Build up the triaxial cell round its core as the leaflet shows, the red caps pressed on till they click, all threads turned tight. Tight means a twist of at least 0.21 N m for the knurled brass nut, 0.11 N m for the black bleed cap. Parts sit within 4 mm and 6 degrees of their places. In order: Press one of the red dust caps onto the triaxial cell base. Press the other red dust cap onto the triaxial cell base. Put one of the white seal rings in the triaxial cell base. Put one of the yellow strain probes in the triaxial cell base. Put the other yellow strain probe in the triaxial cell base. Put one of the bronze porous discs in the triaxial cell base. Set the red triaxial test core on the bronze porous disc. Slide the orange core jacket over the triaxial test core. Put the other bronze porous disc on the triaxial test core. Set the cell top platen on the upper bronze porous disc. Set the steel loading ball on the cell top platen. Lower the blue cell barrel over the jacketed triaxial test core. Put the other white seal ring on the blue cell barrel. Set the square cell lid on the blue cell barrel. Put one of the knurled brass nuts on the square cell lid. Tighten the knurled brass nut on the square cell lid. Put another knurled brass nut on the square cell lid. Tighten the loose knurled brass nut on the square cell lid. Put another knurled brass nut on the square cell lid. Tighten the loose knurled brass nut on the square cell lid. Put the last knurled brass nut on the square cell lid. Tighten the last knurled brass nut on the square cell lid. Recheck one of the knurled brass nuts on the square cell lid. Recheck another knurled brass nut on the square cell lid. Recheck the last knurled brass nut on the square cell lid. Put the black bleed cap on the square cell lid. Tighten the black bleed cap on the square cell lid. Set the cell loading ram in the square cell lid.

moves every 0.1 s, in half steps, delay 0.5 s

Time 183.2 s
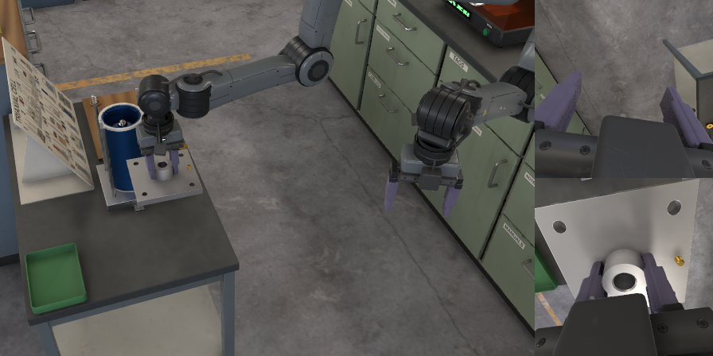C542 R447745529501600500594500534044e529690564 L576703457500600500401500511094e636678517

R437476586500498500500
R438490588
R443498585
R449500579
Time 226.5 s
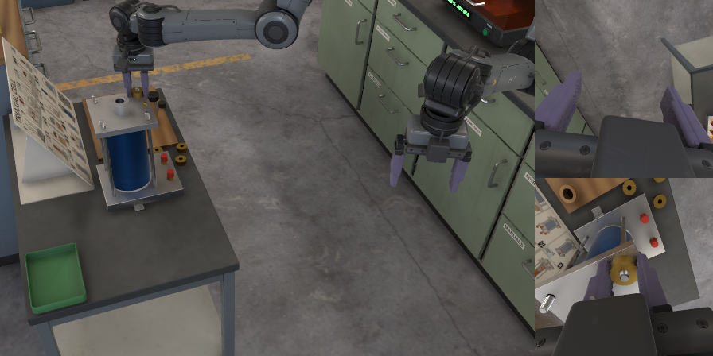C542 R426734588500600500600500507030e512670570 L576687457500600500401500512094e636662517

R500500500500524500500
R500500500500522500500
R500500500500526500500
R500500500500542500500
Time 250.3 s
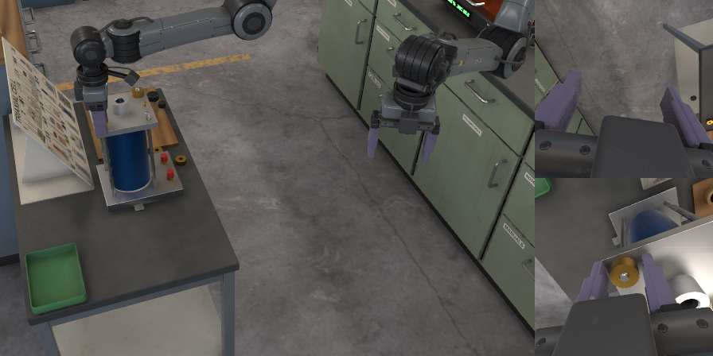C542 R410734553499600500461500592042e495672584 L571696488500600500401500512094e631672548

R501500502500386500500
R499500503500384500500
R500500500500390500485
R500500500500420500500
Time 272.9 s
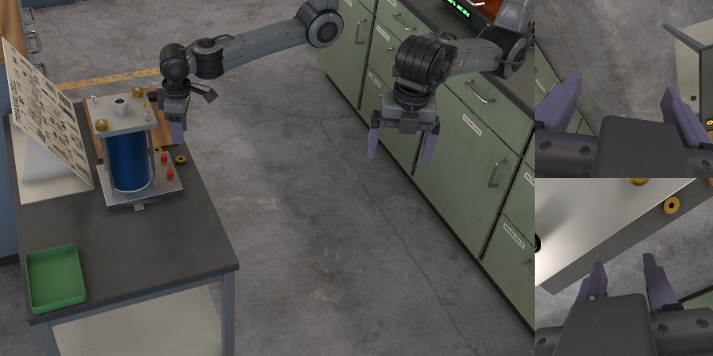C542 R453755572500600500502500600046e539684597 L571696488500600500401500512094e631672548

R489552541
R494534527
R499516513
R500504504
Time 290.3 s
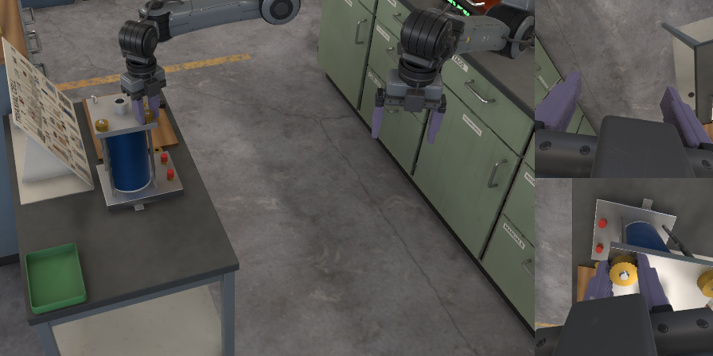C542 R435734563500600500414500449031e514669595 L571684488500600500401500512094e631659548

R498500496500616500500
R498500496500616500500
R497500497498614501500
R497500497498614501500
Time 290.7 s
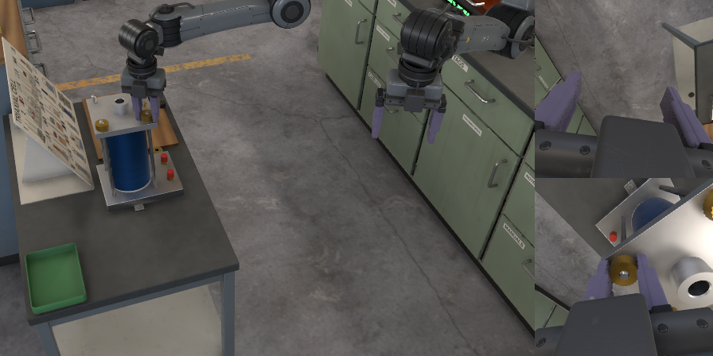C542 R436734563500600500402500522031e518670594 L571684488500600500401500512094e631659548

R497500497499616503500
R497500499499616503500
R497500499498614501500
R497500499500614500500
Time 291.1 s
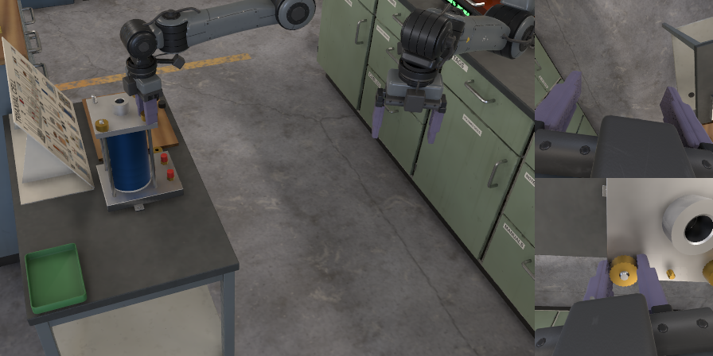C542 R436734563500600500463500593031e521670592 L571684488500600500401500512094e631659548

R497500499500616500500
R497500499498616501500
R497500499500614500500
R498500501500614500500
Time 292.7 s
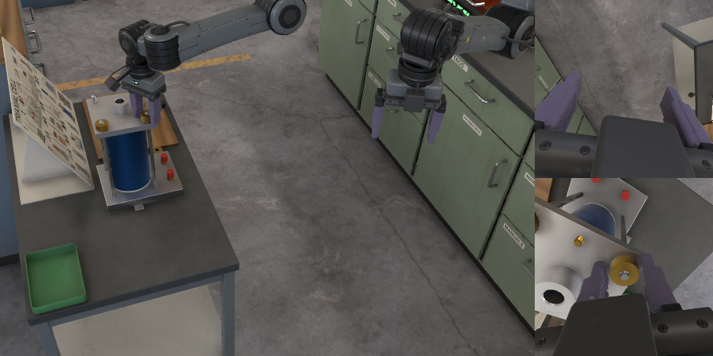C542 R435734562500600500586500450042e514667581 L571684488500600500401500512094e631659548

R500500500501390502500
R500500500500388500500
R500500500499388498500
R500500500500390500500
R499498498498390501500
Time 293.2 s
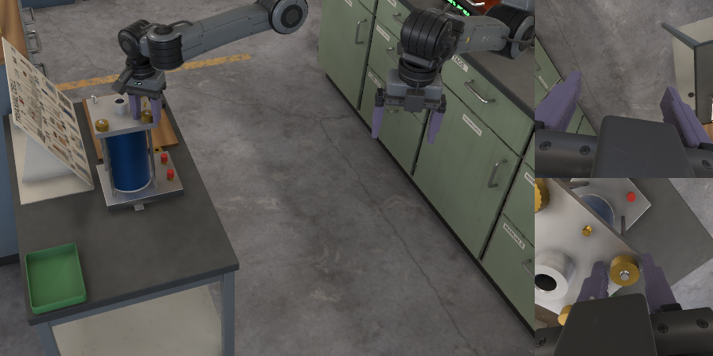C542 R435734563500600500600500494042e516669586 L571684488500600500401500512094e631659548

R500500500500390500500
R500500500500390500500
R500500500500388500500
R500500500500388500500
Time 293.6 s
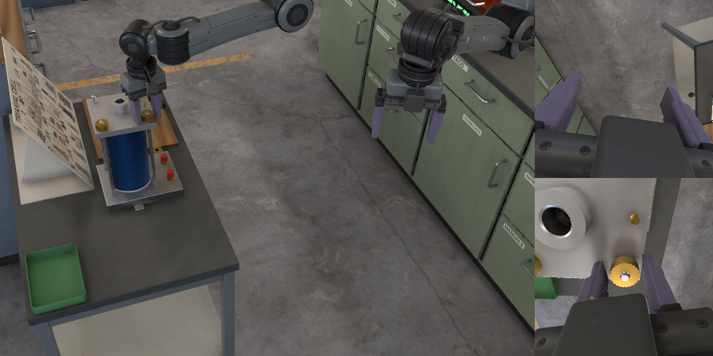C542 R435734562500600500569500572042e519670590 L571684488500600500401500512094e631659548

R500500500499390498500
R500500500499390498500
R500500500500388500500
R500500500500388500500
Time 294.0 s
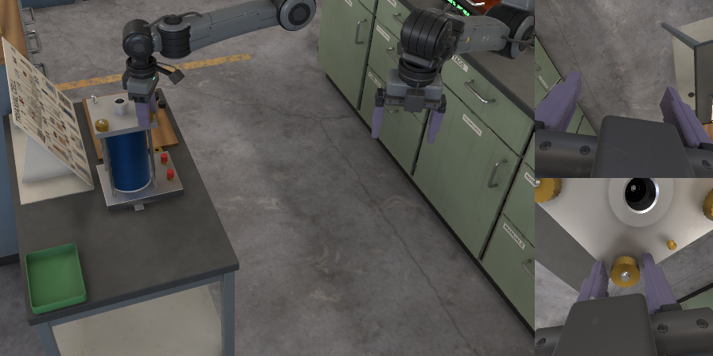C542 R435734562500600500502500600042e520670592 L571684488500600500401500512094e631659548

R500498500500388500500
R498498501500390500500
R500500500500390500500
R500500500500388500500
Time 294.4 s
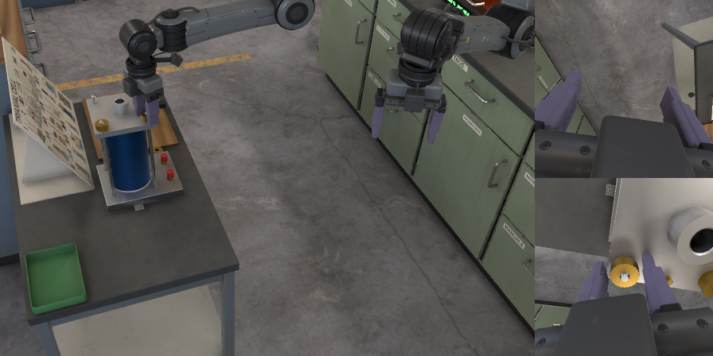C542 R435734562500600500419500558042e519670593 L571684487500600500401500512094e631659548

R500500500500388500500
R500500500499394498485
R500500500499422498500
R499500498500460500500
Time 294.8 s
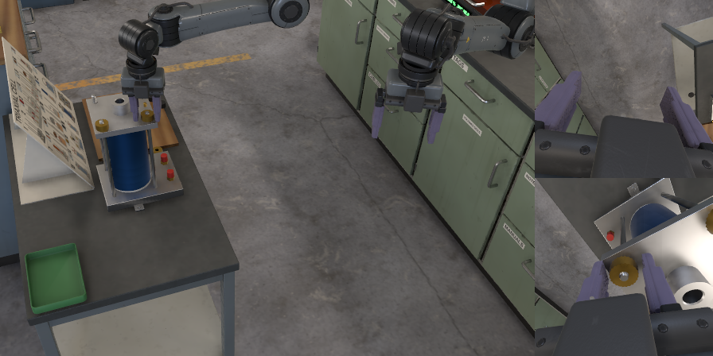C542 R435734562500600500403500477042e515669595 L571684487500600500401500512094e631659548

R502500499500526500500
R499500498500584500500
R499500498500610500500
R499500498498614501494
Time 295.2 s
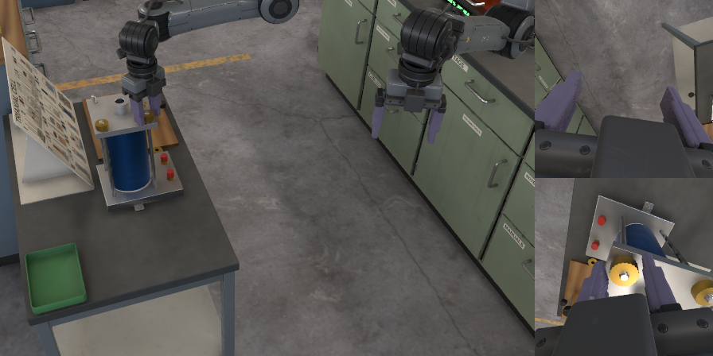C542 R436734563500600500444500417042e510668596 L571684488500600500401500512094e631659548

R501500497498614501500
R500500496498616501500
R498500496498616501500
R498500496498614501500
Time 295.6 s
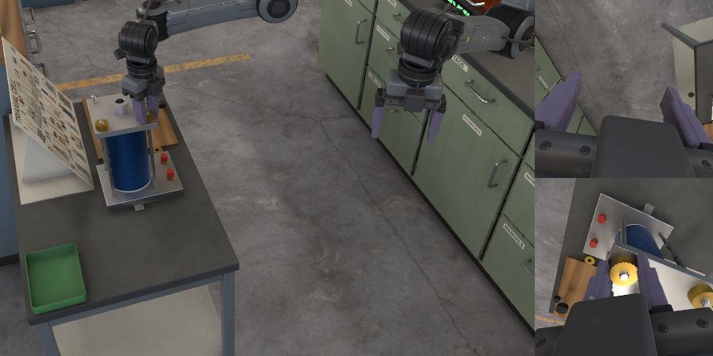C542 R435734563500600501427500432031e513669595 L571684488500600500401500512094e631659548

R498500496498614501500
R498500496498614501500
R497500497499614503500
R497500497499616503500
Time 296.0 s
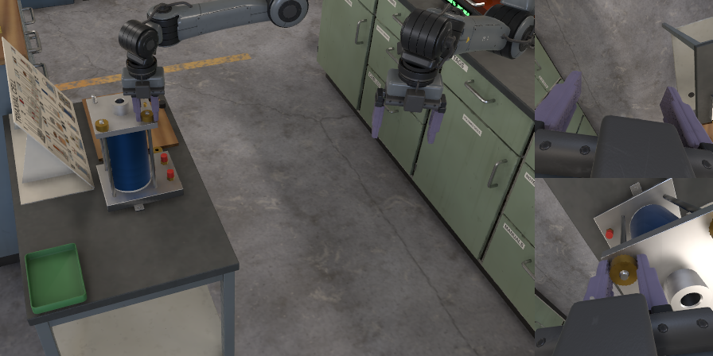C542 R436734563500600501400500501031e517670594 L571684488500600500401500512094e631659548

R497500497499616503500
R497500497499614503500
R497500499498614501500
R497500499498616501500
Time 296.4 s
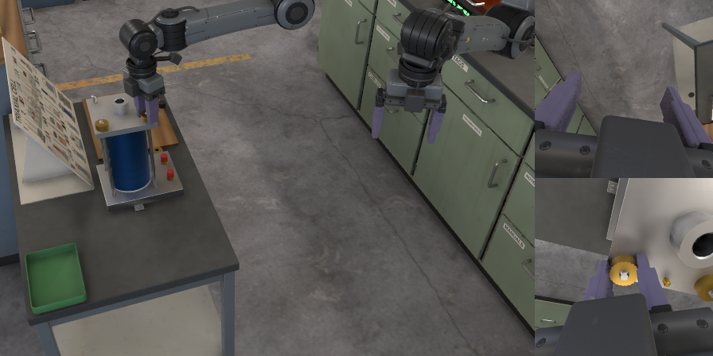C542 R436734563501600501443500582031e520670593 L571684488500600500401500512094e631659548

R497500499500616500500
R497500499500614500500
R497500499500614500500
R498500501500616500500
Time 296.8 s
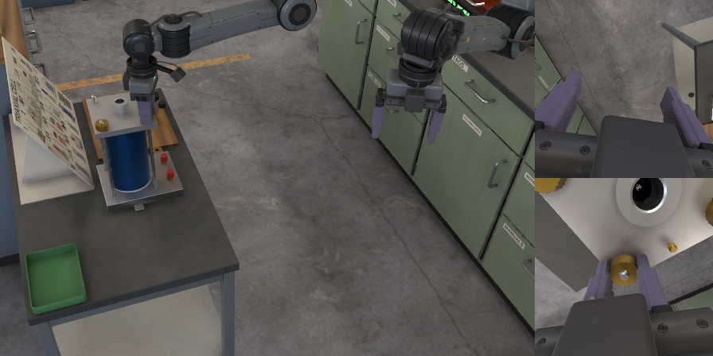C542 R436734563500600500515500599031e521670592 L571684488500600500401500512094e631659548

R498500501500614500500
R498500501500610500511
R498500501500582500500
R500500500500552500500e496496486
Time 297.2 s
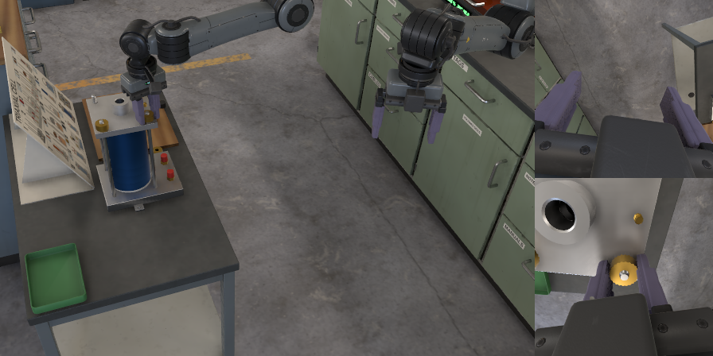C542 R436734562500600500590500544031e517669587 L571684487500600500401500512094e631659548

R500500500500526500500
hold
hold
hold
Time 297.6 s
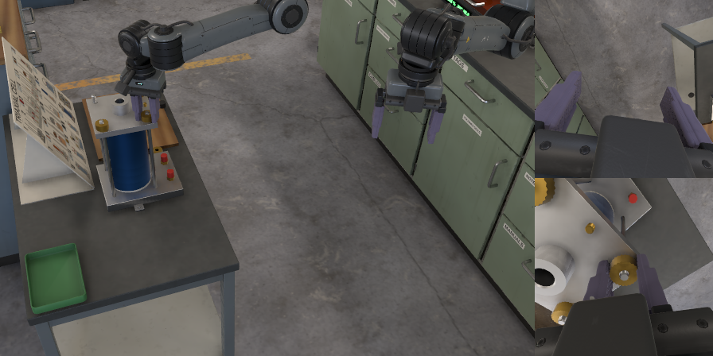C542 R435734562500600500594500465031e514667581 L571684487500600500401500512094e631659548

hold
R500500500500452500500
R500500500500404500500
R503500501500390500500
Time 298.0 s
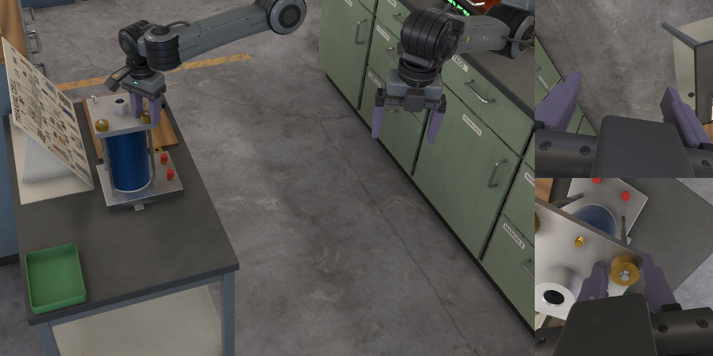C542 R435734562500600500586500450042e514667581 L571684488500600500401500512094e631659548

R500500500498390501500
R500500500498388501500
R500500500500388500500
R500500500500390500500
R500498500498390501500
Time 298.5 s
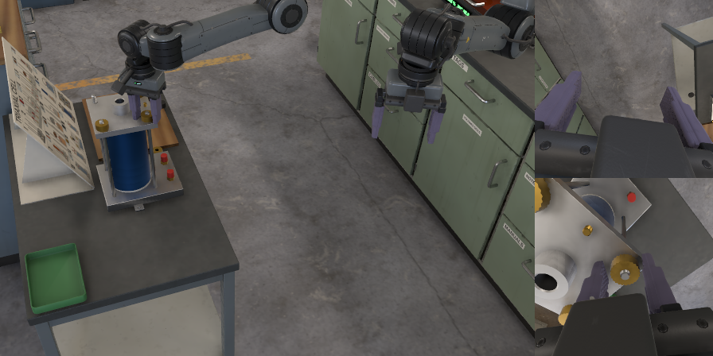C542 R435734563500600500600500494042e516669586 L571684488500600500401500512094e631659548

R500500500500390500500
R500500500500390500500
R500498500500388500500
R500500500500388500500
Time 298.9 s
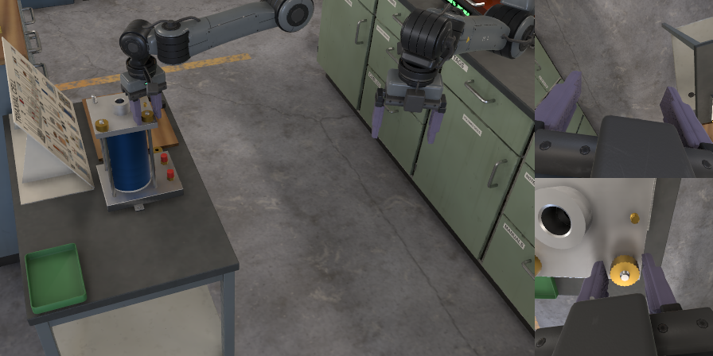C542 R436734562500600500577500564042e519670589 L571684488500600500401500512094e631659548

R500502500500390500500
R500500500500390500500
R500500500500390500500
R500500500499388498500
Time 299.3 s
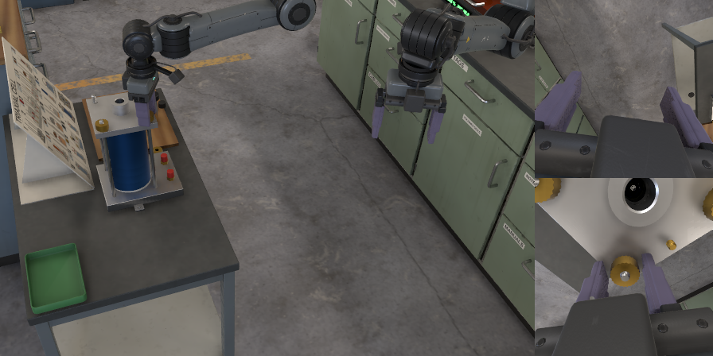C542 R435734562500600500491500600042e521670592 L571684487500600500401500512094e631659548

R500500500499388498500
R498498501500390500500
R500500500500390500500
R500500500500388500500
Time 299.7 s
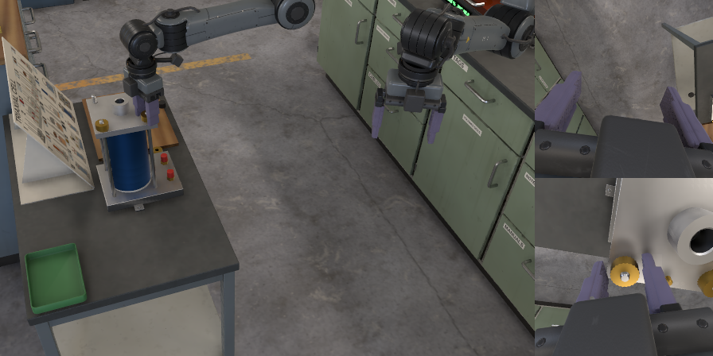C542 R435734562499600500419499558042e519670594 L571684488500600500401500512094e631659548

R500500500500388500500
R500500500500394500485
R500500500499422498500
R500498500499462498500
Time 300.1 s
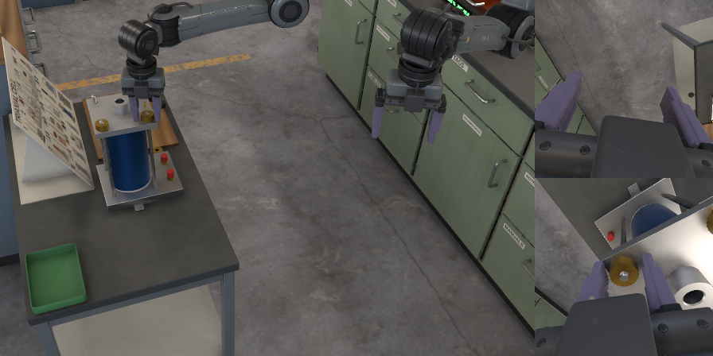C542 R435734562500600500401500487042e516670594 L571684487500600500401500512094e631659548

R499498498500526500500
R499500498500584500500
R501502497498610501500
R501502497498614501500
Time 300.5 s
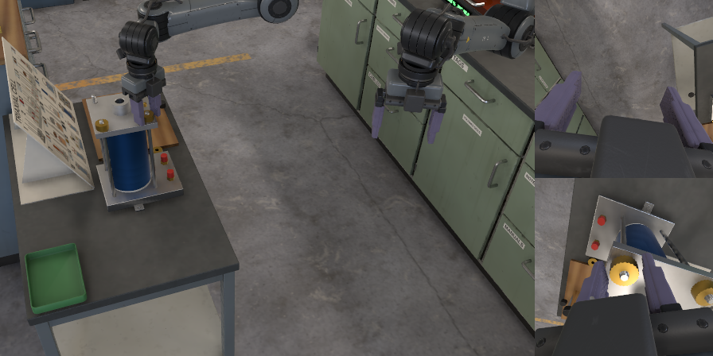C542 R435734563499600500444500417042e510668597 L571684488500600500401500512094e631659548

R501502497500614500495
R501502497500616500500
R498502496498616501500
R498502496498614501500
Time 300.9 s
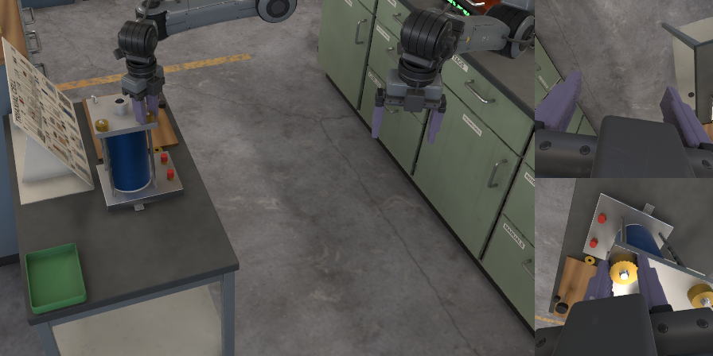C542 R435734563500600500426500432031e513669595 L571684488500600500401500512094e631659548

R498502496498614501500
R498502496498614501500
R498502496498614501500
R497502497499616503500
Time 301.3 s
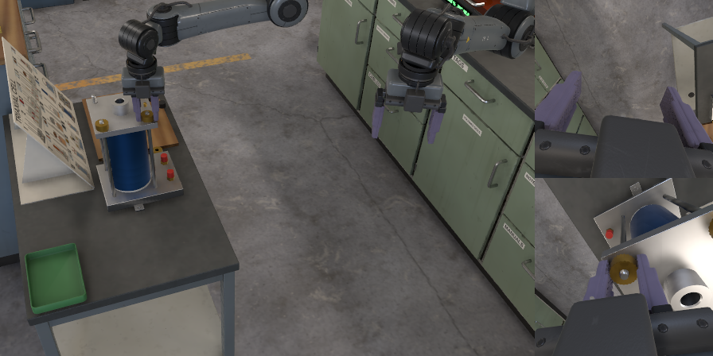C542 R436734563500600501401500512031e518670594 L571684488500600500401500512094e631659548

R497502497499616503500
R497502497498614501500
R497502499498614501500
R497502499499616503500
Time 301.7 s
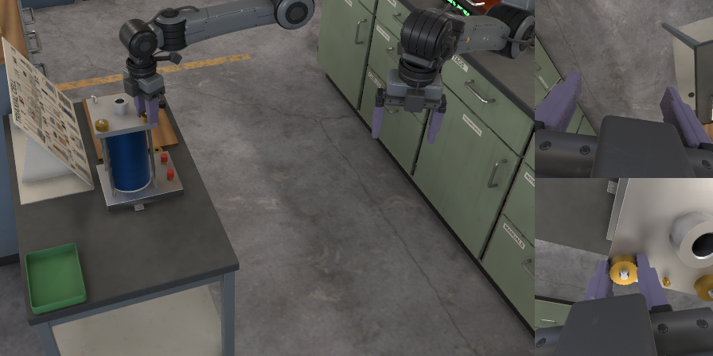C542 R436734563500600500443500582031e520670593 L571684488500600500401500512094e631659548

R497502499501616502500
R497500499500614500500
R497500499498614501500
R497500499498614501500
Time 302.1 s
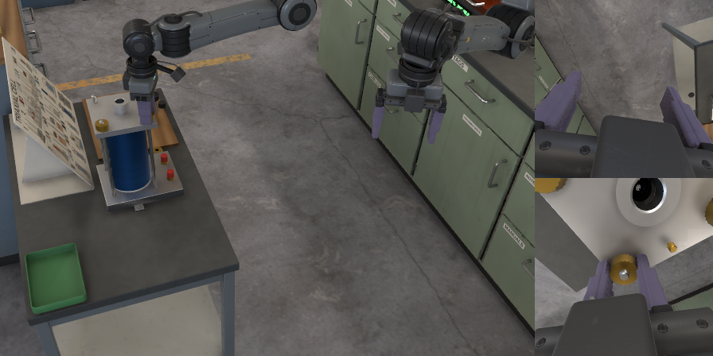C542 R436734563500600500526500597031e520670591 L571684488500600500401500511094e631659548

R498500501500616500500
R498500501500610500511
R500500500500584500500
R500500500500552500500
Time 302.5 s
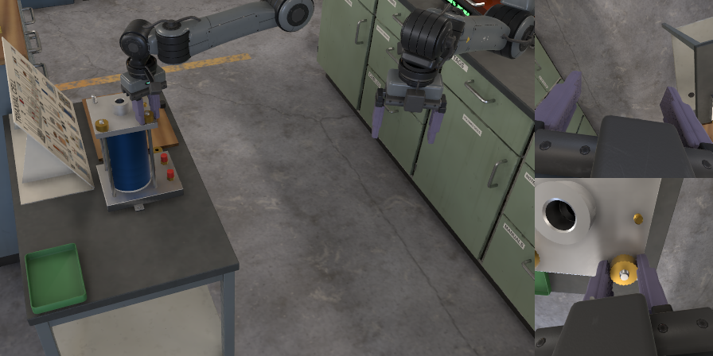C542 R436734562500600500585500553031e518670589 L571684487500600500401500512094e631659548

R500500500500526500500e501500493
hold
hold
hold
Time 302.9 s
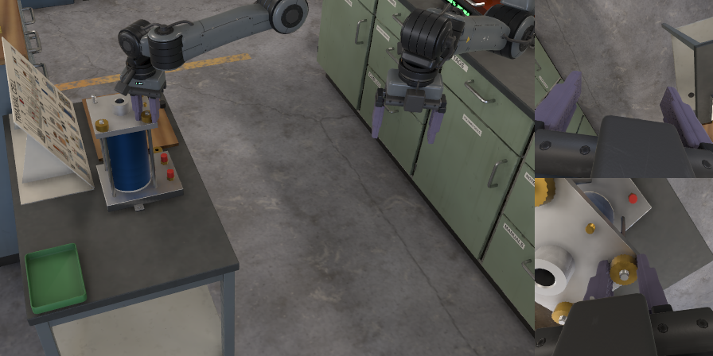C542 R435734562500600500594500465031e514667581 L571684487500600500401500512094e631659548

hold
hold
R500500500500452500500
R499500498500404500500
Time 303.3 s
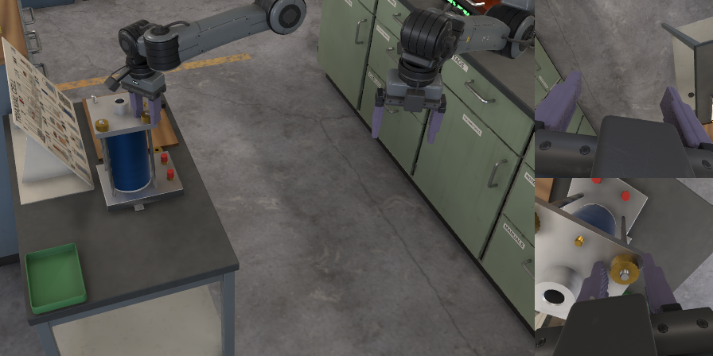C542 R435734563500600500586500450042e514667581 L571684488500600500401500512094e631659548

R501502502500390500500
R500500500498390501500
R500498500498390501500
R500500500500388500500
R500500500500388500500
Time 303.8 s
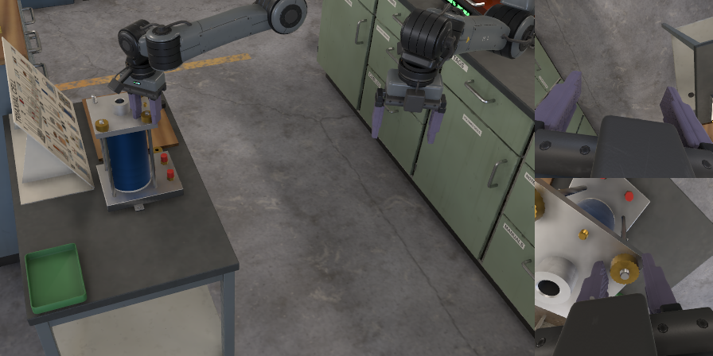C542 R435734562500600500599500483042e515668584 L571684488500600500401500512094e631659548

R500498500498390501500
R500500500500390500500
R500502500500390500500
R500500500500390500500
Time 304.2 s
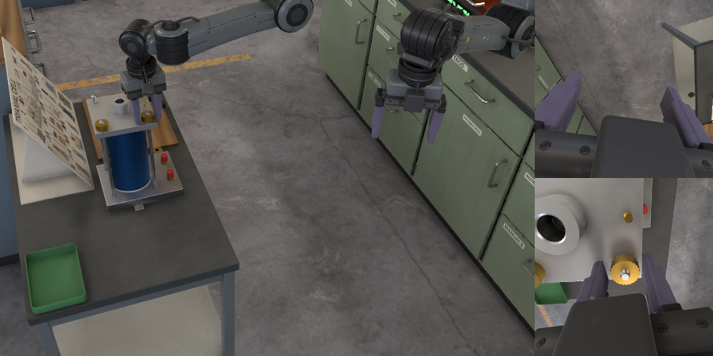C542 R435734562500600500583500555042e518669588 L571684487500600500401500512094e631659548

R500500500500390500500
R500500500500388500500
R500500500500388500500
R500500500500390500500
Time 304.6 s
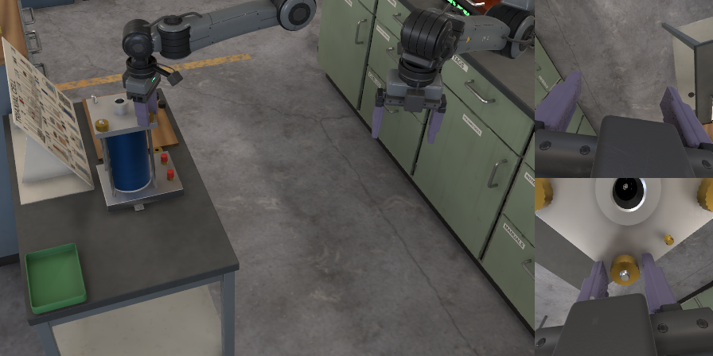C542 R435734562500600501512500599042e520670591 L571684488500600500401500512094e631659548

R500500500499390498500
R500498500499388498500
R498498501500388500500
R500500500500390500500
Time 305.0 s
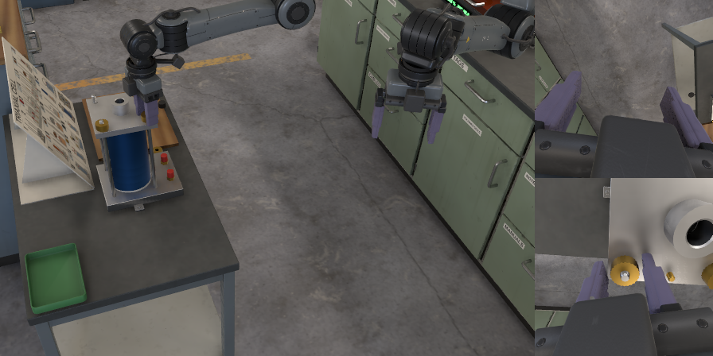C542 R435734562499600500425499566042e520670593 L571684488500600500401500512094e631659548

R500500500500390500500
R499500498500388500500
R500500500500394500477
R500500500499422498500
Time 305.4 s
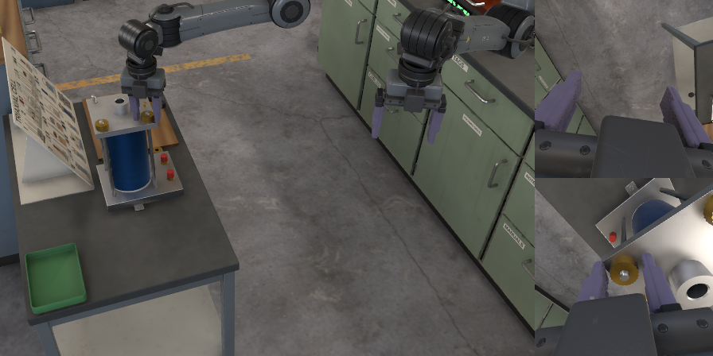C542 R435734562500600500400500497042e518670594 L571684487500600500401500512094e631659548

R500500500499454498500
R500500500500478500500
R500500500
hold
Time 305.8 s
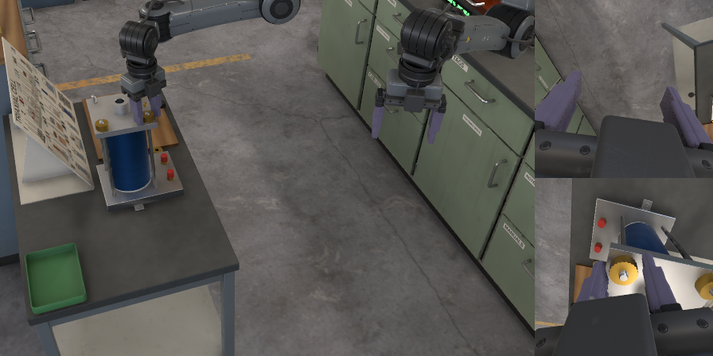C542 R435734562499600500437500423042e512668596 L571684487500600500401500512094e631659548

hold
hold
hold
R499500498500546500500
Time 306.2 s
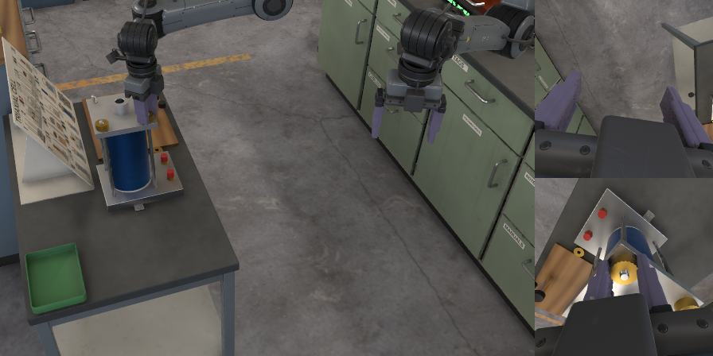C542 R435734563500600500464500407030e508667597 L571684488500600500401500512094e631659548

R499500498498592501500
R499500498498606501500
R499500498498608501500
R499500498498610501500
R499500498498608501500
R499500498498608501500
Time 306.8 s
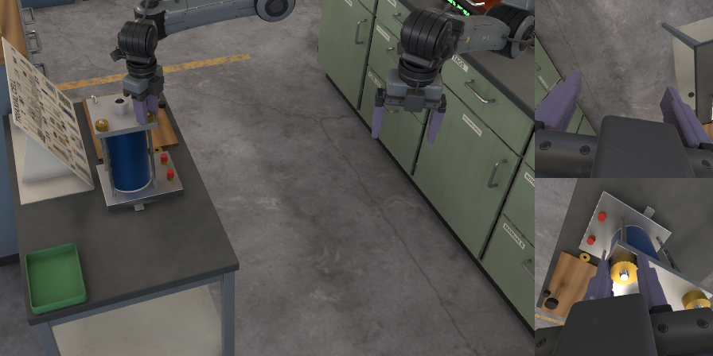C542 R435734563500600500435500424030e511668596 L571684488500600500401500512094e631659548

R499500498498608501500
R499500498498608501500
R499500498498610501500
R499500498499610503500
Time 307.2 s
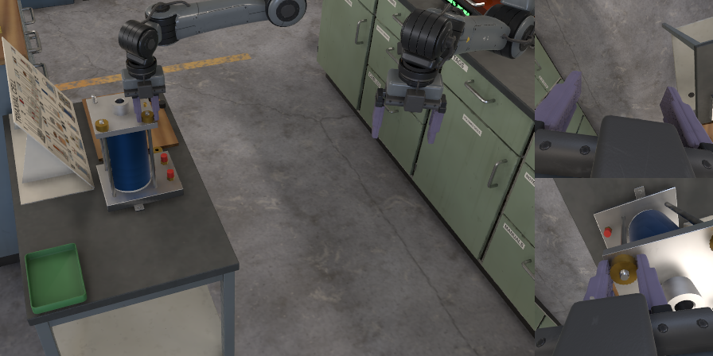C542 R436734563500600500400500495030e517670594 L571684488500600500401500512094e631659548

R499500498499606503500
R499500498500590500500
R499500498500572500500
R499500498500566500500
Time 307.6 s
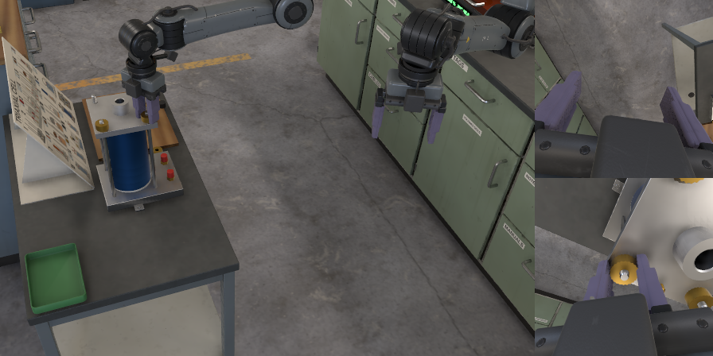C542 R436734563500600500422500562030e519670593 L571684488500600500401500512094e631659548

R499500498500566500500
R499500498500564500500
R497500499500564500500
R497500499500566500500
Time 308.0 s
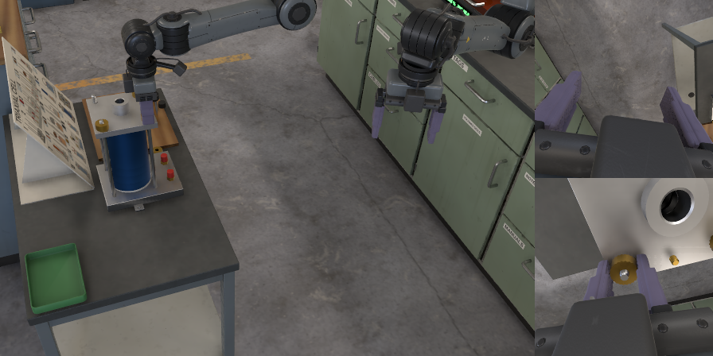C542 R436734563500600500489500599030e521670592 L571684488500600500401500512094e631659548

R499500498500566500500
R499500498500564500500
R499500498500564500500
R497500499500566500500
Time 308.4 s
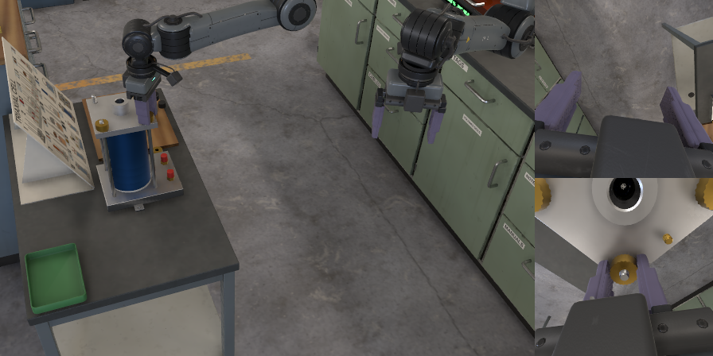C542 R436734563500600500537500593030e520670591 L571684488500600500401500512094e631659548

R499500498500564500500
R500500500500492500500
hold
hold
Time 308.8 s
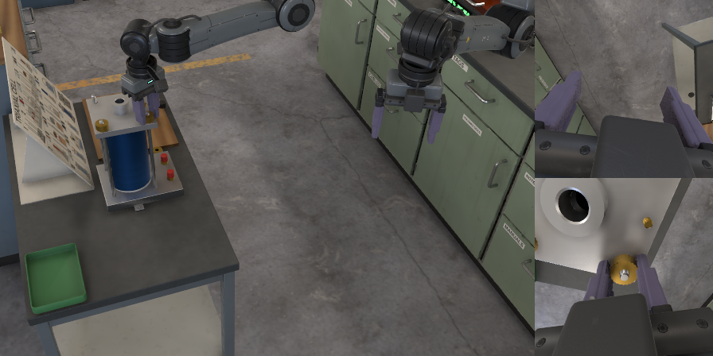C542 R436734563500600500576500566030e519670589 L571684488500600500401500512094e631659548

hold
hold
R500500500500524500500
R500500500500550500500
